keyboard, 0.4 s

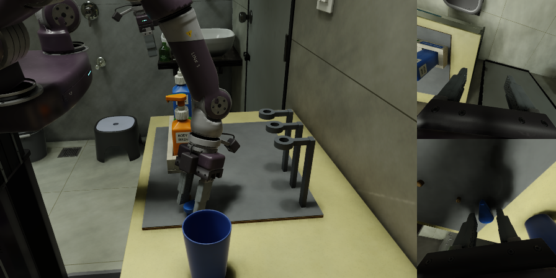R -48 458 567, -22 94 -26, 75 0 -66, 39. L -202 261 1162, 14 99 3, -17 0 99, 73. Base. Camera 1420, -1 47 88, 100 2 0

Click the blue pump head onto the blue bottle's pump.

R> a1 f5 s2
